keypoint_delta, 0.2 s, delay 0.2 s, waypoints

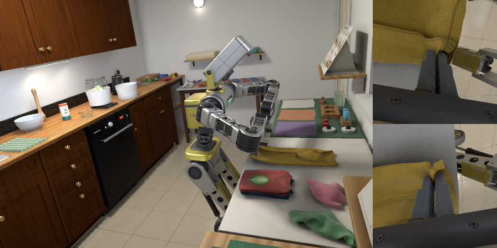R 273 650 1353, -12 96 26, -92 -21 33, 4. L 325 650 1479, -29 95 -12, -88 -21 42, 2. Base. Camera 1501, -4 31 95, 99 14 0

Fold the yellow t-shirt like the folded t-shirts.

R493467495449489513459483507 L489467504467483530457489534 B500500500
